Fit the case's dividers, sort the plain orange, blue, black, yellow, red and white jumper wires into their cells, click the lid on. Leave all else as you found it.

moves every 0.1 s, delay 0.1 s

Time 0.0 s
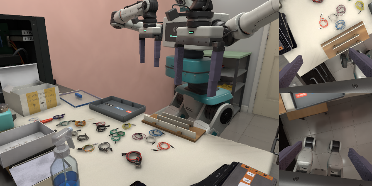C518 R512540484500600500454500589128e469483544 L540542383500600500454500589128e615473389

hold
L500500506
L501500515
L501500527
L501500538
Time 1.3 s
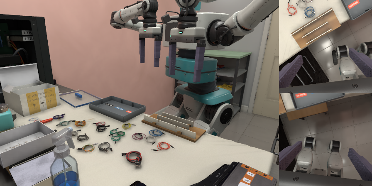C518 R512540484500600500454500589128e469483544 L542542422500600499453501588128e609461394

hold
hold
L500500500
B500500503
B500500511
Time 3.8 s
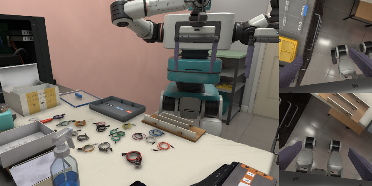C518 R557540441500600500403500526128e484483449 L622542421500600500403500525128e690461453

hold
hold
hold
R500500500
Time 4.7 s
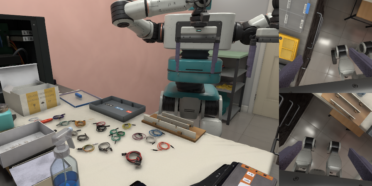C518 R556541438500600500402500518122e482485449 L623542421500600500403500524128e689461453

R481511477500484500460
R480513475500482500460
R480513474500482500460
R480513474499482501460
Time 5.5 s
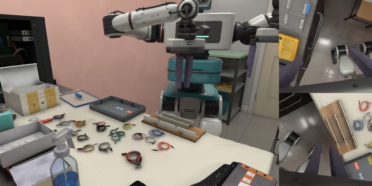C518 R539552416500600501406500465021e474496452 L622542421500600500403500524128e689461453

R481516475499482500500
R482519476499482500500
R483523477499481500500e498508501
R483527478499482500500
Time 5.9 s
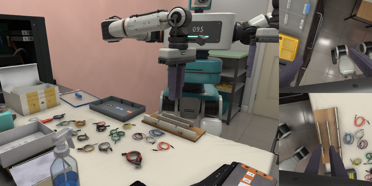C518 R530561405500600500420501440021e472500452 L622542421500600500403500524128e689461453

R485528480499483500500
R489525485500486501500
R493519490500490501500
R496511495499495500500
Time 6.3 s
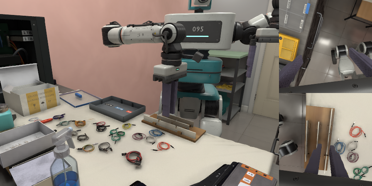C518 R525571399500600501434500425021e473505452 L623542421500600500403500524128e689461453

hold
hold
hold
hold
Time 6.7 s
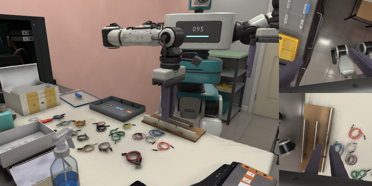C518 R525572398500600500435500424021e473506452 L623542421500600500403500524128e689461453

hold
R501507500
R501515500
R500518499
R500516499
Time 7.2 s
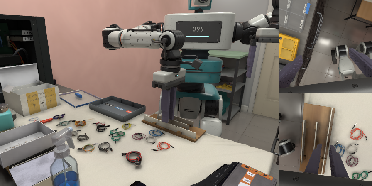C518 R525576398500600500435500424021e473508452 L623542421500600500403500524128e689461453

R500510500
hold
hold
R500500500500500500478
hold
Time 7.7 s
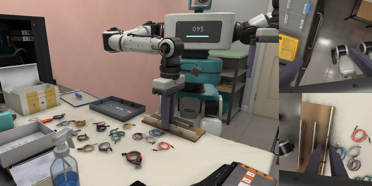C518 R525580398500600500435500424021e473510452 L623542421500600500403500524128e689461453

hold
hold
hold
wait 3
R500487500
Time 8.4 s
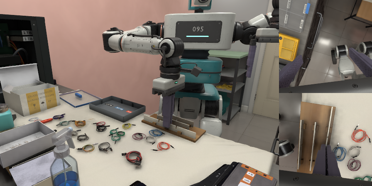C518 R525580398500600500435500424001e473510452 L623542421500600500403500524128e689461453

R498474502
R486473513e484485510
R474480524e470487522
R466489531500500499500
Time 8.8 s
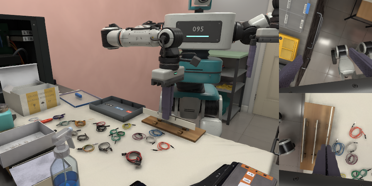C518 R521571402500600499435499424001e466504457 L623542421500600500403500524128e689461453

R464497534500499499500
R463499534
R462500534501500499500
R463501534500500499500
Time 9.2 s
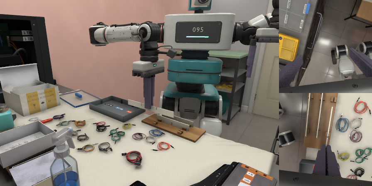C518 R505569416501600498436499424001e451505475 L622542421500600500403500525128e690461453

R463501535
R463500535500499499500e478496550
R463500534
R465502532
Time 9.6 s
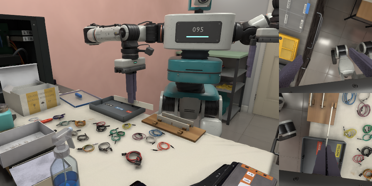C518 R489569432503600497436500423001e441504497 L622542421500600500403500524128e690461453

R468504530500500500500
R476507522
R485509514
R492507506
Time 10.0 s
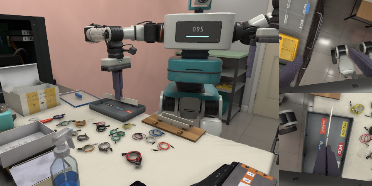C518 R476572444504600497436500423001e439504512 L622542422500600500403500524128e690461453

hold
hold
hold
R501501499
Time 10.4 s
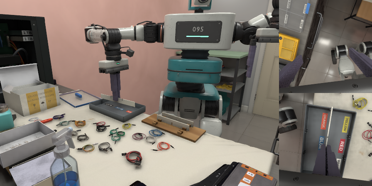C518 R475572444503600497436500423001e439504513 L623542421500600500403500524128e689461453

R501503498
R501505499
R500505500
R499505500
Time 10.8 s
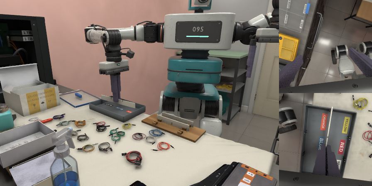C518 R476574443503600497436500423001e439504512 L622542421500600500403500524128e689461453

R498505501
R499505501
R500505500501500501500
R500507500502500502500
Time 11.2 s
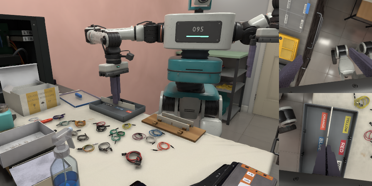C518 R475576444503600497436500423001e439505512 L623542421500600500403500524128e689461453

R501510499502500503500
R501510499
R500508500
R500505500
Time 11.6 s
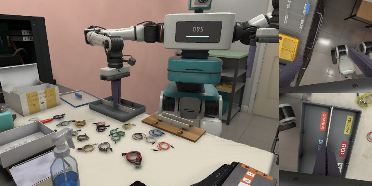C518 R475580443500600499436500423001e439506509 L623542421500600500403500524128e689461453

R500503500
hold
hold
R500501500500500500520
hold
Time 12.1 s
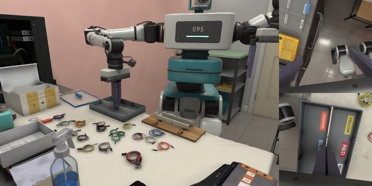C518 R475581443500600499436499423001e439506509 L623542421500600500403500524128e689461453

hold
hold
R500499500
R500491500
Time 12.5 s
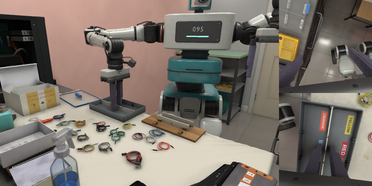C518 R475581444500600500436500423021e439506509 L623542421500600500403500524128e689461453

R503483498
R516479489
R531480479e506496463
R539488472501500500500e510496452
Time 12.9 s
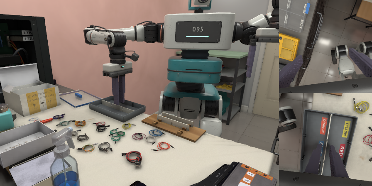C518 R484572437500600499436499423021e440505501 L622542421500600500403500524128e689461453

R542496470
R544500470
R545500470
R544500470499501500500
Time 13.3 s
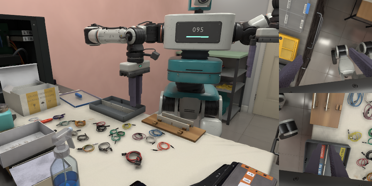C518 R501572425500600501436500423021e449505478 L622542421500600500403500525128e689461453

R544500469
R543500469
R541500471
R533500477499501499500e526498475
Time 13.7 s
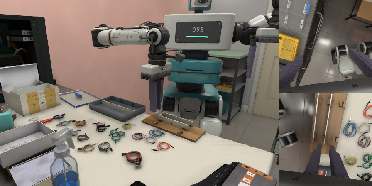C518 R520572412499600500435500424021e463507460 L623542421500600500403500524128e689461453

R523500484
R512500492
hold
hold
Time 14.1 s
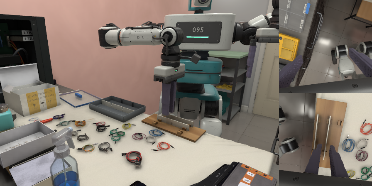C518 R527572408500600500435500424021e469506455 L623542421500600500403500525128e689461453

hold
R500508500
R500516500
R499519500
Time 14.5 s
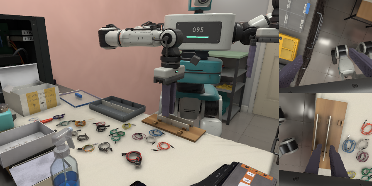C518 R527576408500600500435500424021e468508456 L623542421500600500403500524128e689461453

R499517500
R500510500
hold
R500500500
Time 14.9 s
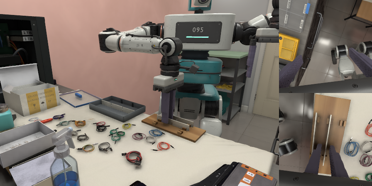C518 R526580408500600500435500424021e469510456 L623542421500600500403500524128e689461453

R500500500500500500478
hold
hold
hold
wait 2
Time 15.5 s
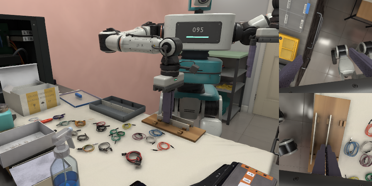C518 R526580408500600500435500424001e469510456 L622542421500600500403500524128e689461453

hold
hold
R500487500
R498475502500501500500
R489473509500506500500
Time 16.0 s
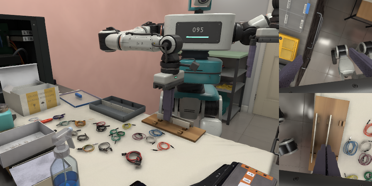C518 R526575408500600499434500425002e468508456 L623542421500600500403500524128e689461453

R479480517500512500500
R476489519500516500500
R478496518500518501500e482495518
R479500518500518501500e484496518
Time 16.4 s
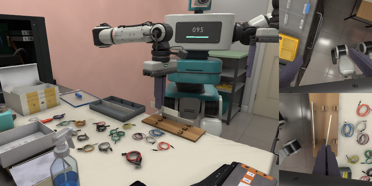C518 R516569417499600498417498444001e459505464 L622542421500600500403500524128e689461453

R479501517500518500500e483498520 Le500500500
R479501517500518500500
R479500517499518500500
R479499517499518501500
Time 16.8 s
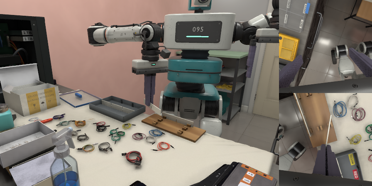C518 R508569423499600497406498466001e451505474 L623542421500600500403500524128e689461453

R480500517500518500500
R480500517500518500500
R479500517499518500500
R479500517499518500500
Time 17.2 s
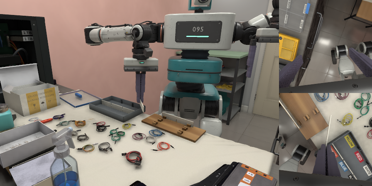C518 R499569431498600496400498493001e445505485 L623542421500600500403500524128e689461453

R479500517499518500500
R479500517500518500500
R479500517500519500500
R479500517499519500500
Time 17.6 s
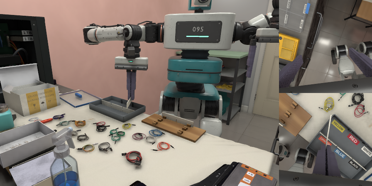C518 R489569438497600496402498522001e441504497 L623542421500600500403500524128e689461453

R479500517499518500500
R479500517499518500500
R479501517499518500500
R479502518499517500500
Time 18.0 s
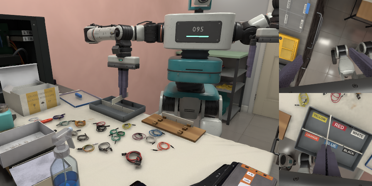C518 R479569447496600495414499551001e439504511 L623542421500600500403500524128e689461453

R479503518499516500500
R482507515499512500500
R486510511500507500500
R492507506
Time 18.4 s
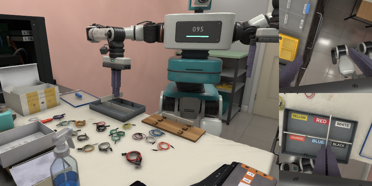C518 R472572453496600494422500563001e439503522 L622542421500600500403500524128e689461453

hold
hold
hold
R500502500
R500504500
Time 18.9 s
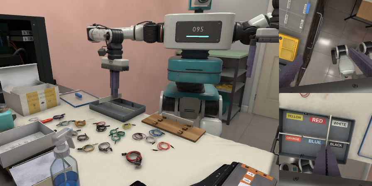C518 R471573453495600494423500563001e439503523 L623542421500600500403500524128e689461453

R500505500499501500500
R501505500
R501505501500500500500
R501505501
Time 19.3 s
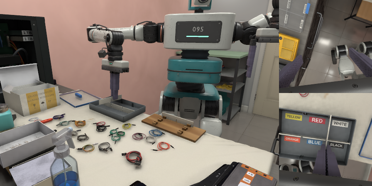C518 R472575453495600494423500564001e439503523 L623542421500600500403500524128e689461453

R501505501501500499500
R500505500502500498500
R500507500504500497500
R500509499504500497500
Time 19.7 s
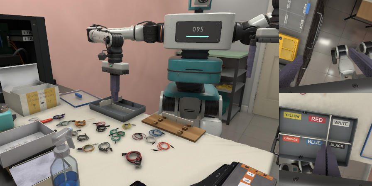C518 R472577453497600496423500564001e439504522 L623542421500600500403500524128e689461453

R500509500
R499507500501500499500
R499505500
R500503500
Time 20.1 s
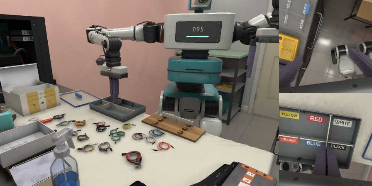C518 R472581453500600500423500564001e439505520 L623542421500600500403500524128e689461453

R500502500
hold
hold
R500501500500500500520
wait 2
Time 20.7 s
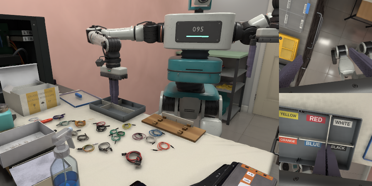C518 R472581453500600500423500564001e439505520 L623542421500600500403500524128e689461453

hold
hold
hold
R500495500
